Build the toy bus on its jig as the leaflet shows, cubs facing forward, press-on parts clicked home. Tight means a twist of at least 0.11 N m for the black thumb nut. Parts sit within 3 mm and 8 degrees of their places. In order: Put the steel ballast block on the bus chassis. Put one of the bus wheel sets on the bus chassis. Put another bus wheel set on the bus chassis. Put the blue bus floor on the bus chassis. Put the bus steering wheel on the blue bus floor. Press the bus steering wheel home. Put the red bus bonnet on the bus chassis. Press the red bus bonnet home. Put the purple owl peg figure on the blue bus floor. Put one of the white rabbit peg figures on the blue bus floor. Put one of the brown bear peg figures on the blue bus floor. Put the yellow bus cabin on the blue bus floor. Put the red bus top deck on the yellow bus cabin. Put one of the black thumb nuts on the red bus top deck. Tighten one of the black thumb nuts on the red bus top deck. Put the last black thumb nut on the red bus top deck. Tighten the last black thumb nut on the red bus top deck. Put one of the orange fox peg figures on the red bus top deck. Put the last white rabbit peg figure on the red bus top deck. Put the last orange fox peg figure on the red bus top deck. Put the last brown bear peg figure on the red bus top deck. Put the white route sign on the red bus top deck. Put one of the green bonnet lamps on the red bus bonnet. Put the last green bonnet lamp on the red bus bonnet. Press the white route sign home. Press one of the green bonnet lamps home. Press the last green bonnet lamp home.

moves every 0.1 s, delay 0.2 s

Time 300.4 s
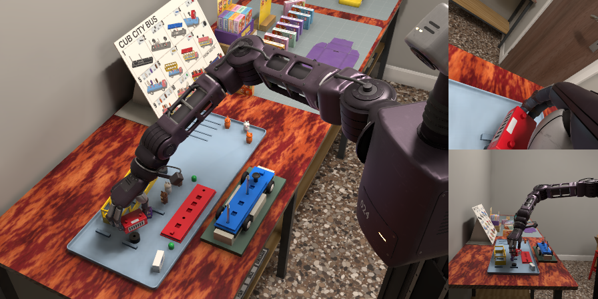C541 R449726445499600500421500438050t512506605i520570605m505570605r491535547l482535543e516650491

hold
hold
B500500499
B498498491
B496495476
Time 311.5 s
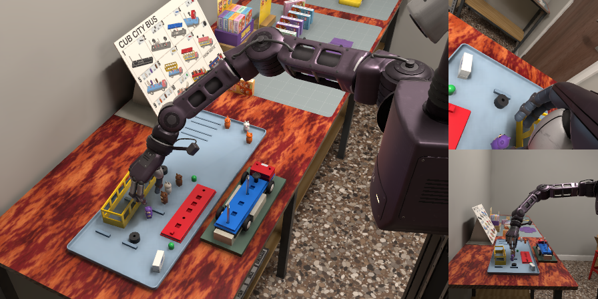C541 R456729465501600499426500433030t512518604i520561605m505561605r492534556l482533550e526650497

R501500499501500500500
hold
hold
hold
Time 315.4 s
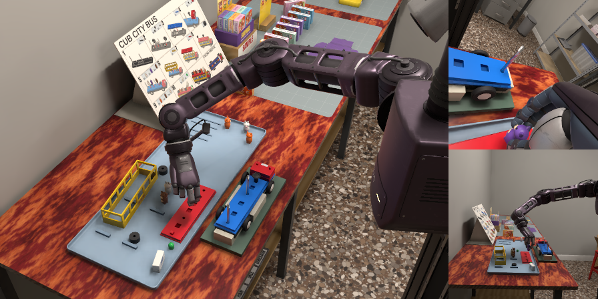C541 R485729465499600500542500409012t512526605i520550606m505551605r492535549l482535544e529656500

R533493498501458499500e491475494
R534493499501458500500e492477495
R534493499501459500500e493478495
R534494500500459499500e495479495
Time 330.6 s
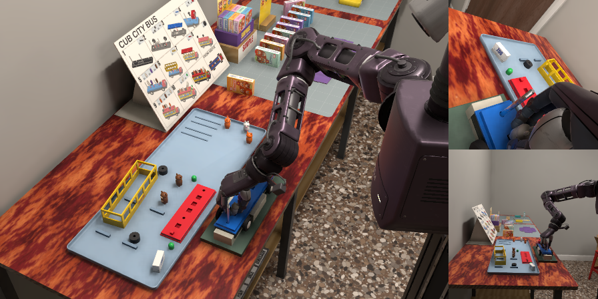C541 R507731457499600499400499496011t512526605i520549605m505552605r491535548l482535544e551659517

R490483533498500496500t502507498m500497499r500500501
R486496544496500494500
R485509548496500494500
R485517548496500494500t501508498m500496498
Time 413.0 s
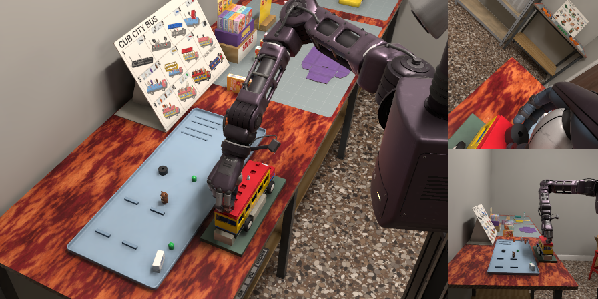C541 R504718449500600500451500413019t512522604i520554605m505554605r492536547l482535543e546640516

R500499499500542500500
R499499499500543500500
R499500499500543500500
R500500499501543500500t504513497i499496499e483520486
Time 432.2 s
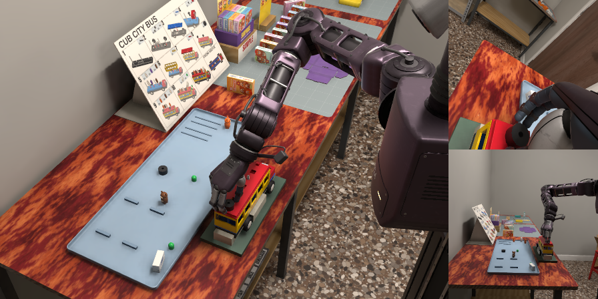C541 R504719449500600501430501429031t513517604i520561605m505561606r491534555l482532550e551647518

R500500499500477500500e494496497
R501500499500474500500
R501500498500470500500
R501500498500461500500
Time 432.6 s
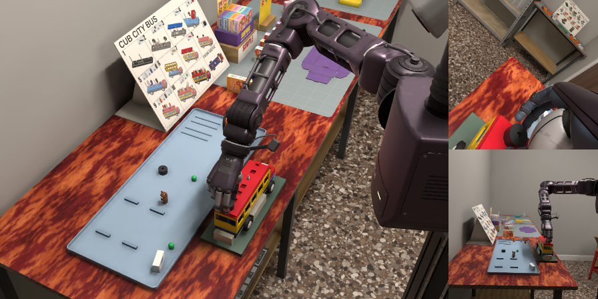C541 R504718449500600501461501408031t513517604i520561605m505561606r491534555l482532550e546642516

R501499498500452500500
R501499498500446499500
R501499499500445499500e470508475
R501500499500444500500e465502469
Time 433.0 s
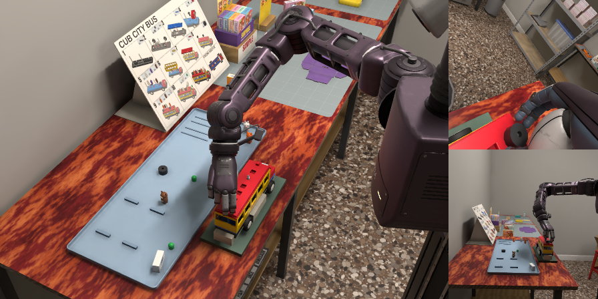C541 R504718449500600501515501401031t513517604i520561605m505561606r491534555l482532550e540647511

R501500499500445500500e465492466
R501500499500444500500e463482460
R500499499500445500500e464472456
R500499500501445500500e470473455
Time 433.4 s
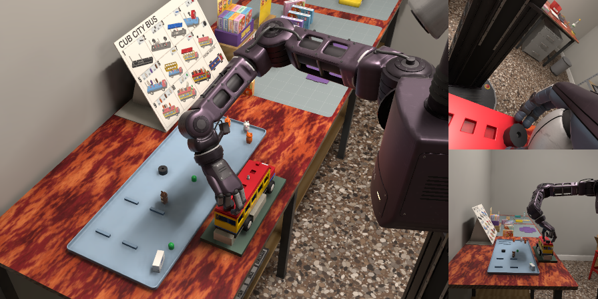C541 R504718449500600500579500439031t513517604i520561605m505561606r491534555l482532550e526644498

R500498500501445500500e476475457
R501500500501445500500e481478459
R501500500500446500500e486480464
R500499500500461500500
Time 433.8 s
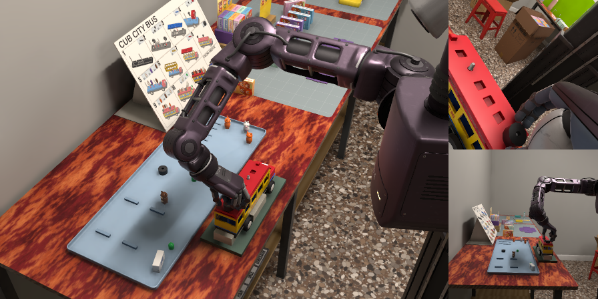C541 R504718449500600500600500509031t513517604i520561605m505561606r491534555l482532550e516635481

R500499499500482500500
hold
hold
Rt500505500i500495500m500494500
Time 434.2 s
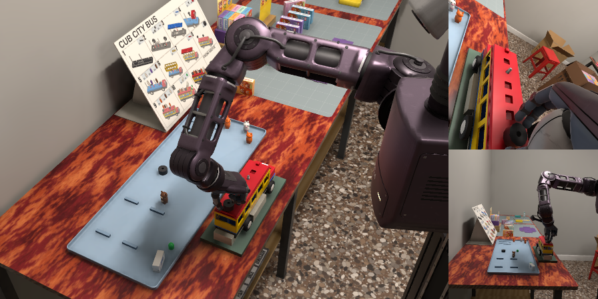C541 R504718450500600500586500550031t513517604i520561605m505561606r491534555l482532550e514632475

hold
Rt500505500i500495500m500494500
Rt500504500i500495500m500494499
Rt500499500i500495500m500499499
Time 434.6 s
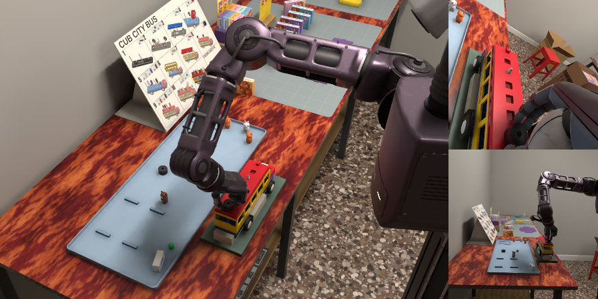C541 R504718450500600500587500550024t513521604i520557605m505557606r491534555l482532550e514632475

Rt500501500i500499500m500498499
Rt500507498i499499499m500496498r500500499
Rt501510498i499497499m500495499r500500497l500500498
R501500499501506500500l501500498
R501500499500520500500m500494498e503501508
R501501499500534500500t500508498i499496499r500500498l501501498
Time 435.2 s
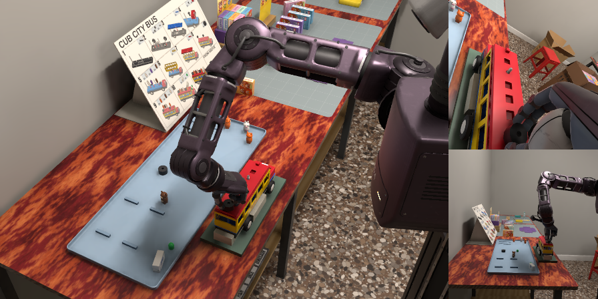C541 R504718450500600500587500550020t513522604i520555605m505555605r491534554l482532549e514632475

R501501499500541500500r500500498
R501501499500542500500e510504523
R501500499500542500500t501510497i500496498r500500498l500500498
R501500499500543500500t501512497i500495499m499494498r500500498e515506529
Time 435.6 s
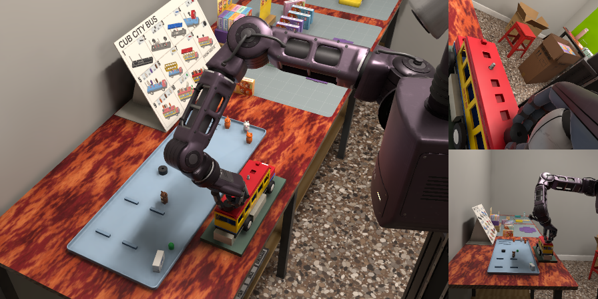C541 R504719450500600500600500507019t513522604i520554605m506555605r491534551l483533546e516634482

R501501499500542500500t502512497r500500498l500500498e520513535
R501501499500542501500t501511498r500501498e524517538
R501501499500542501500t502512497l500501499
R501501499500543500500i499495498
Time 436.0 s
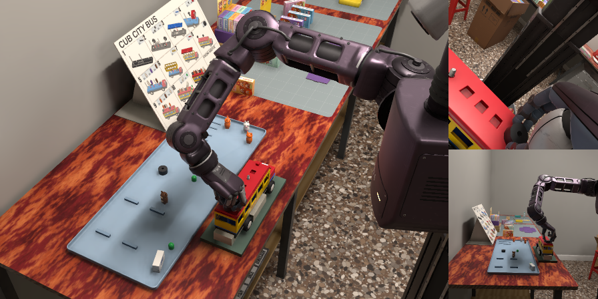C541 R504719450500600500590500457019t512523604i520554605m505554605r492534549l482533545e521636491

R501501499500542500500r500501499l500501499
R501501498500542500500l500501499
R501501498500542501500
R501501499500542501500
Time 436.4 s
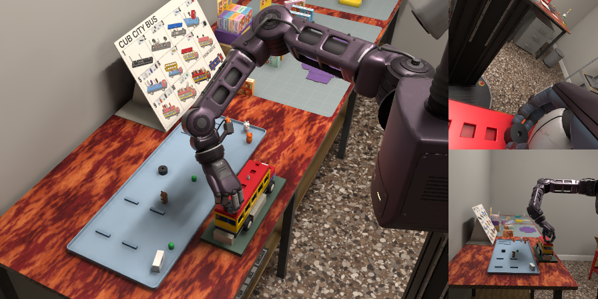C541 R504719450500600501546500411019t513523604i520554605m505554605r492535548l482534543e533639506

R501501499500542501500
R501501499500539500500
R501500499500530500500
R501500498500521500500e516511513
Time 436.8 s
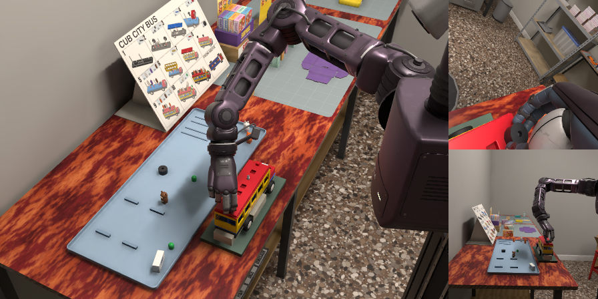C541 R504719450500600501490501400019t513523604i520554605m505554605r492535547l482535543e539634511

R501500498500515500500e525534521
R500501501500514501500
R500501500500512501500
R501501498501515500500
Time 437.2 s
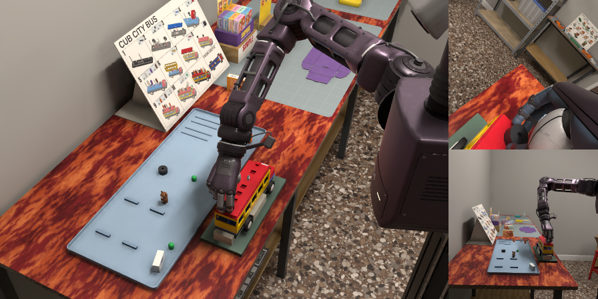C541 R504719449501600500462500407019t513523604i520554605m505554605r492535547l482535543e545639516

R501501498501523499500
R501501499500531500500
R501501499500537500500
R500500499500541501500
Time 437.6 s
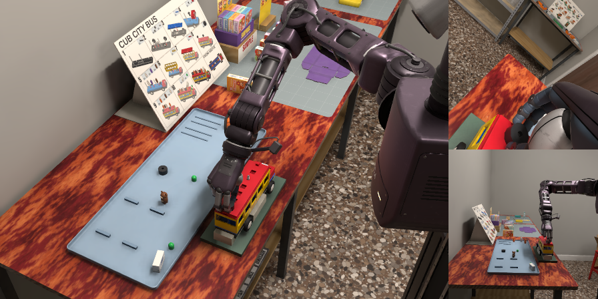C541 R504719449501600501441501420019t512523604i520554605m505554605r492535547l482535543e549644518

R500500499500543501500
R500500499500543501500
R500501499500543500500e484520486
R500501499500541500500
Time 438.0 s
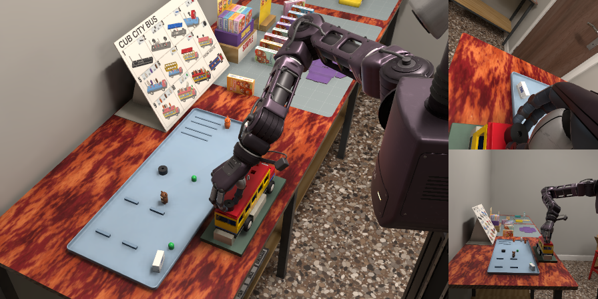C541 R504719449500600500410500455019t513523604i520554605m505554605r492535547l482535543e552653518

R500500499500528500500
R500500499500513500500
hold
R500500499501500500500t501508498i499497499m501496499r500501499
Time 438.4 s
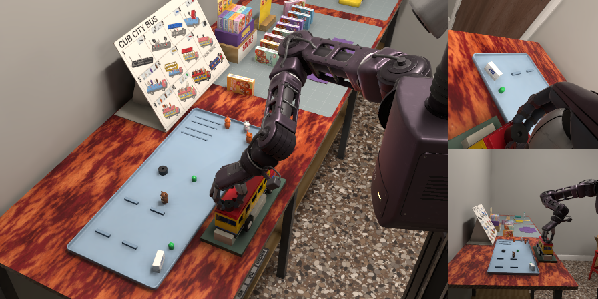C541 R504719449500600500400500507019t513523604i520554605m505554605r492535547l482535543e545660512

hold
hold
hold
Rt501505499i499498500m500498499
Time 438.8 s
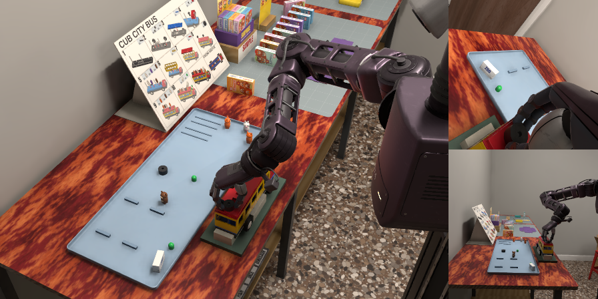C541 R504719449500600500400500508020t513522604i520555605m506555606r492536547l482535543e545660512

Rt500501500i500499500m500499500
Rt500498500i500502500m500502500
Rt500496500i500504500m500504500
Rt500496500i500505500m500505500
Ri500503500m500505500r500500501
Ri500502500l500499501
Ri500502500r500498505l500498505
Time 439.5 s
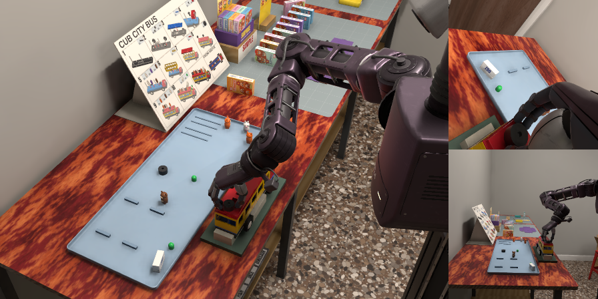C541 R504719449500600500400500508029t513518604i520559605m506560606r492536547l482535543e545660512

R500500499500491500500r500499503l500499503
R500499499500471500500r500498505
R501499500500454499500r500499504l501499502
R502499500500446499500r500499504l501499503e518469518
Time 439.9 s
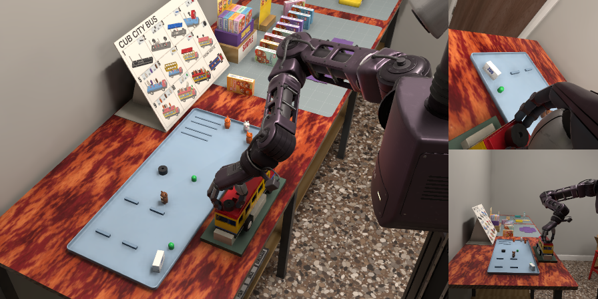C541 R504719449500600501400500493032t513517604i520561605m506562606r492535551l481534546e547658514

R501499499499449500500r500500502
R499498498499457501500r500500501
R499499498499466500500l500500501
R500499499500472500500l500500501
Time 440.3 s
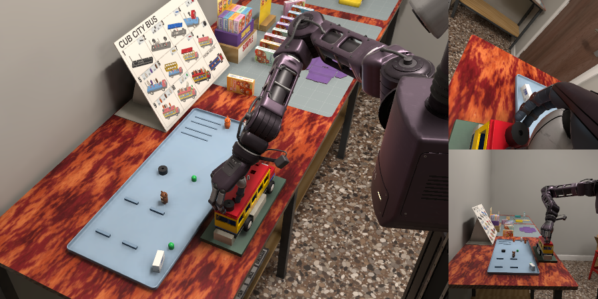C541 R504719449500600501426501432032t513517604i520561605m506562606r492534555l482532549e551648518

R500499500500475500500e491486496
R500500500500476500500e495498497
R501500499500475500500
R501500499500472500500
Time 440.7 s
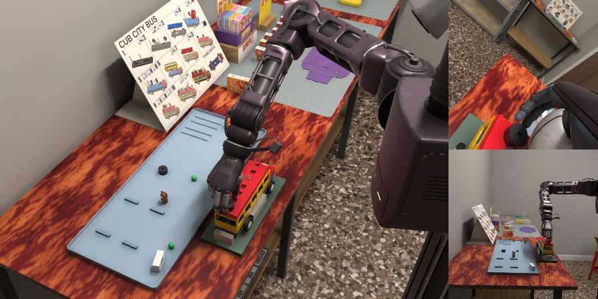C541 R504719449500600500455500411032t513517604i520561605m506562606r492534555l482532550e548642517

R501500499501465500500
R501499498500456500500
R501499498500448500500
R501500498499445499500
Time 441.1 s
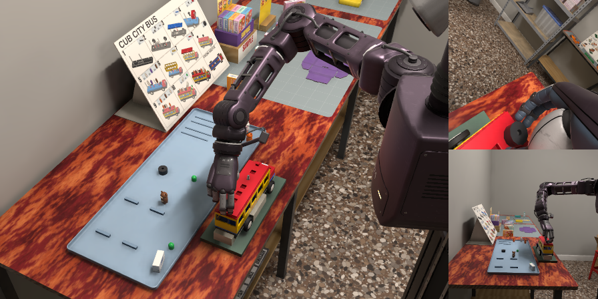C541 R504719450500600501499501400032t513517604i520561605m506562606r492534555l482532550e543645514

R501500499500445499500e467503472
R501500499500444500500e464495467
R501499499500444501500e462484462
R501499499500445500500e463475457
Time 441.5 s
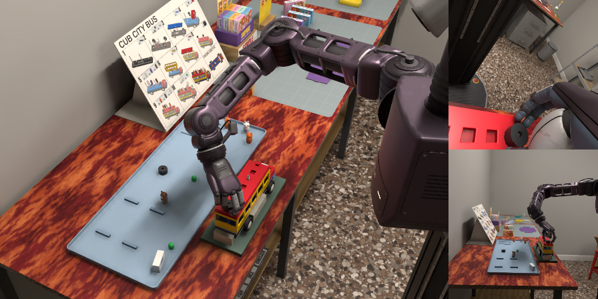C541 R504719449500600500567500426032t513517604i520561605m506562606r492534555l482532550e531647504

R500499500501445500500e466471454
R500499501501445500500e474476457
R501500500501445500500e480478460
R501500500501444500500e483480460
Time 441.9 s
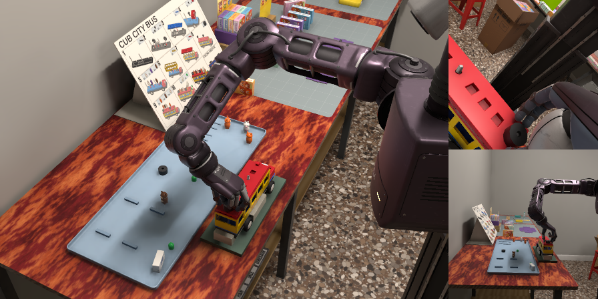C541 R504718449500600500600500492032t513517604i520561605m506562606r492534555l482532550e518638487

R500498499500454500500e489483470
R501499499500474500500
hold
R501500500
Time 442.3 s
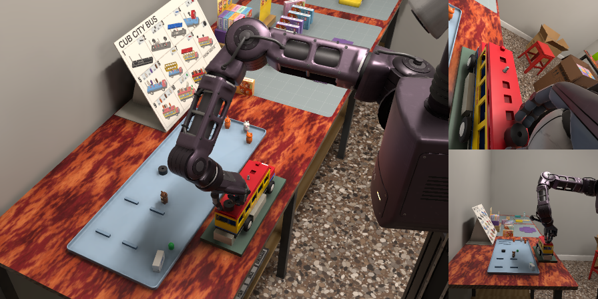C541 R504718449500600500587500550032t513517604i520561605m506562606r492534555l482532550e514632475

hold
Rt500505500i500496500m500494499
hold
Rt500505500i500496500m500494500
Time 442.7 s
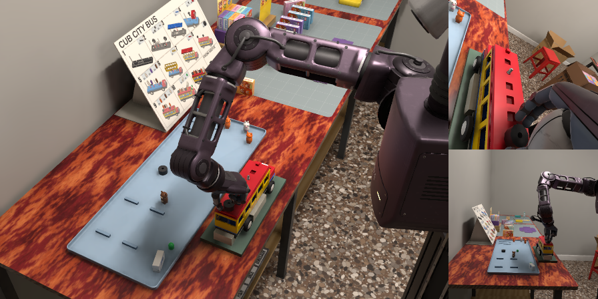C541 R504719450500600500587500550031t513517604i520561605m506562606r492534555l482532550e514632475

Rt500504500i500496500m500495500
Rt500499500i500496500m499500500
Ri500496501
Ri500496501
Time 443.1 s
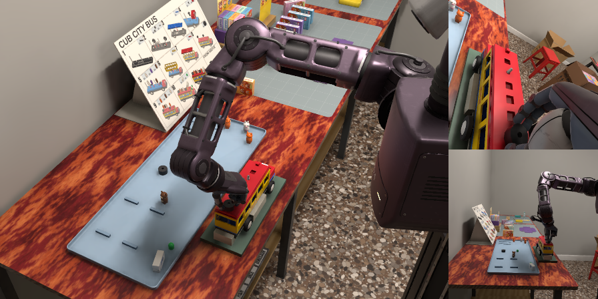C541 R504719450500600500587500550022t513521605i520555605m506556606r492534555l482532550e514632475

Rt500503500i500499500m500498500
Rt501508498i499498498m500496499r500500499l500500499
Rt500507499m500497499r500500498l500500498
R500500499500501500500m500497499r500500497l501500498
R501500499500514500500t500507499i500496499l501500498
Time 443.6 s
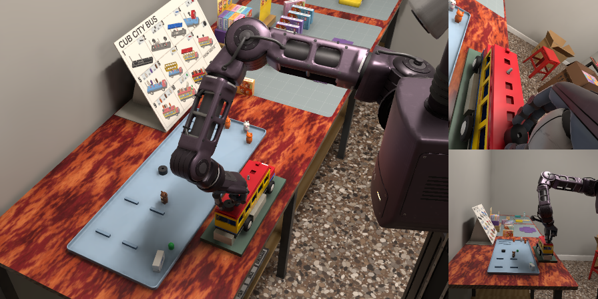C541 R504719450500600500587500550020t513522604i520554605m505555605r492534555l482533549e514632475

R501500499500530501500t501508498m500496498r500500498l501501498e504503512
R501500499500540501500r500500498l500500498
R501500499500542500500r500500498l500500498
R501500498500542500500t501508498i499496499m500495499r500500498l500500498e511504524
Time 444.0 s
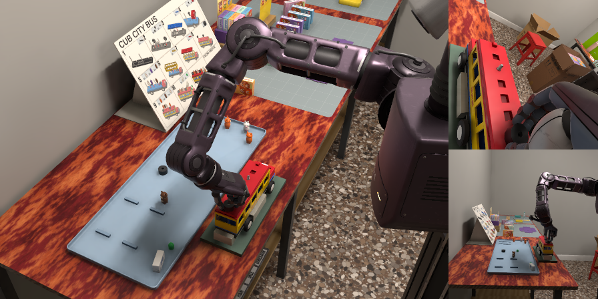C541 R504719450499600500598501519019t512522604i521554605m505555605r492534551l483533546e515633480

R501500498500542500500t501507498m500496499r500500498
R501500498500542500500r500501498l500501499e517509531
R501500499500542500500e522517537
R500500499500542500500
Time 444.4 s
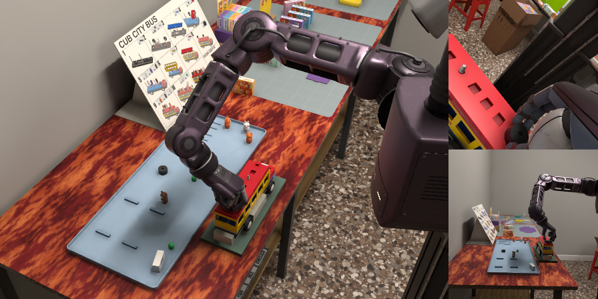C541 R504719450500600501595500469019t512522604i520554605m505555605r492534549l482533544e518634487

R500500499500542500500
R500501499500542501500t502508498r499501499l500501499
R500500499500542501500t502509498m500495498
R501500499500542500500t501507499m500496499
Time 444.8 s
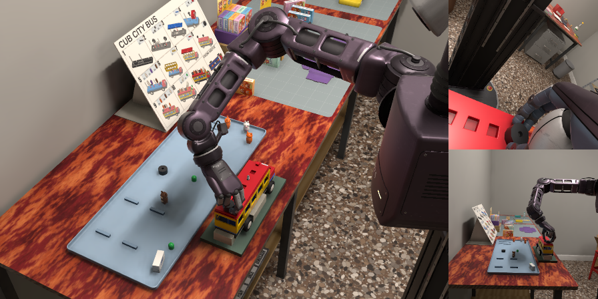C541 R504719449500600501557501418019t513522604i520554605m505555605r492535548l482534544e529639502

R500500499499542500500t501508498m500495498r500501499
R500500499500542500500t501510498i499495499
R500500499500542501500t501511497m500494498
R500500499500534500500e523511518
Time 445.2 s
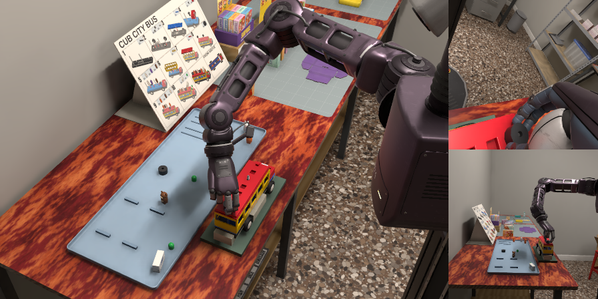C541 R504719449500600500504500400019t513523604i520554605m505555605r492536547l482535543e538636510

R500500499499525500500
R500500501500518500500t502513497
R500500498500514500500
R500500498500513500500t502507499i499497499m500496499e508508506
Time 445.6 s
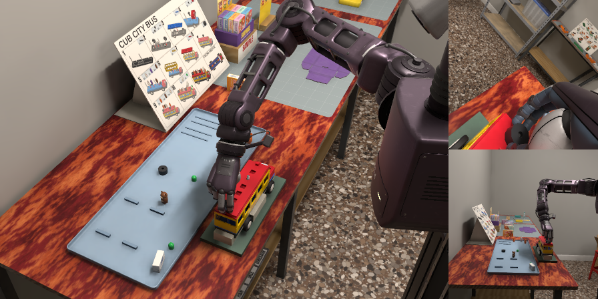C541 R504719450500600500466500406019t512523604i520553605m505555605r492536547l482535543e544637514

R501500498500513500500t502508498
R501501500501520500500t502511497m500496498
R501501499501528500500t502508498
R501500499500536500500t502509498
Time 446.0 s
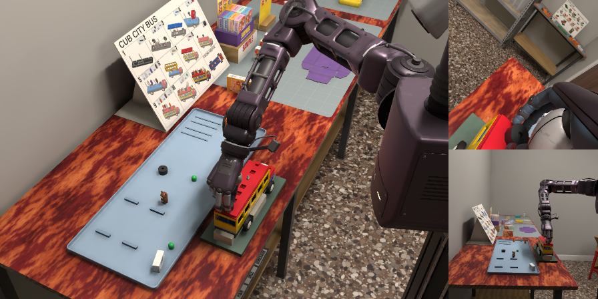C541 R504719449500600500452500412019t512522604i520554605m505555605r492536547l482535543e546639516

R500500500500540500500t503510498i499496499m499494498
R499500500500543500500t503511498i499495499
R499500500500543501500
R499500499500543501500t501511497
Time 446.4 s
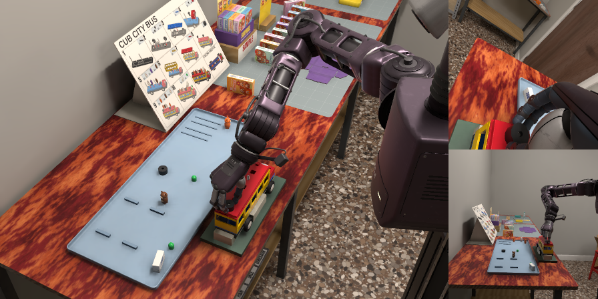C541 R504719449501600500417501444019t513523604i520554605m505555605r492536547l482535543e551649518

R500500499500543501500e481520484
R500500499500535500500
R500500499500519500500
hold
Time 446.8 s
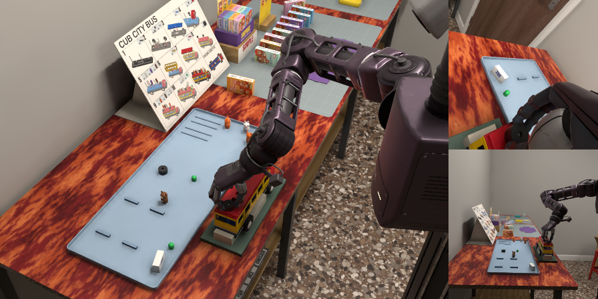C541 R504719449499600500400499503019t513523604i520554605m504555605r492536547l482535543e546660513

Rt501507499i500497499m501496499
hold
Rt500505499m500497499
Rt500502500i499499500m499499500
Rt500499500i499501500m499501500
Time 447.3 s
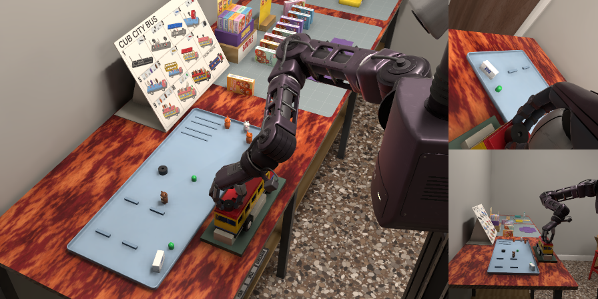C541 R504719449500600500400500509020t513522605i520554605m505555605r492536547l482535543e545661512

Rt500497500i500503500m500503500
Rt500495500i500505500m500505500
Ri500507500m500505500r500500503l500500502
Rt500498500i500505500m501503500r500499503l500499503
Ri500502500r500498506l500498505
R500500499500497500500r500499503l500499503
